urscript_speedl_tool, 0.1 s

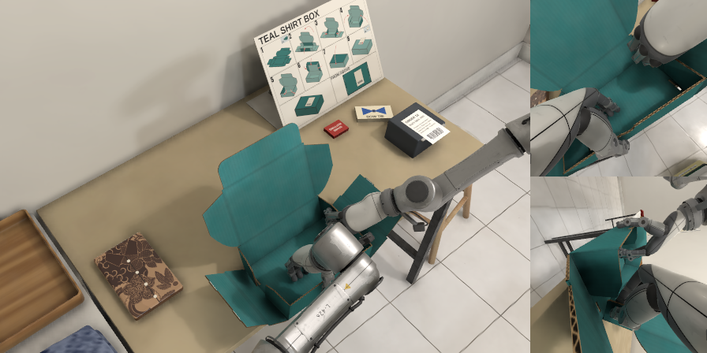R 183 1101 781, -46 70 55, -79 -3 -62, 0, tips 17 42 133, 19 54 133, 7 55 135, -12 56 131. L 131 1113 608, 19 95 -23, 59 -30 -75, 63, tips 15 -28 135, 25 -107 136, 6 -107 135, -12 -106 131. Base. Camera 1148, 1 77 64, 100 -1 0

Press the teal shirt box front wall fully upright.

speedl(in_tool([0.038, 0.001, 0.006, -0.03, -0.69, -0.01]), a=5) # right
rq_move(255) # right
set_thumb([0.000, 0.000, 0.000]) # right
set_index([0.000, 0.000, 0.000]) # right
set_middle([0.000, 0.000, 0.000]) # right
set_ring([-0.003, -0.010, -0.001]) # right
speedl(in_tool([0.000, 0.000, 0.000, 0.00, 0.00, 0.00]), a=5) # left
rq_move(97) # left
set_thumb([0.000, 0.000, 0.000]) # left
set_index([0.000, 0.000, 0.000]) # left
set_middle([0.000, 0.000, 0.000]) # left
set_ring([0.000, 0.000, 0.000]) # left
set_base([0.000, 0.000, 0.00])
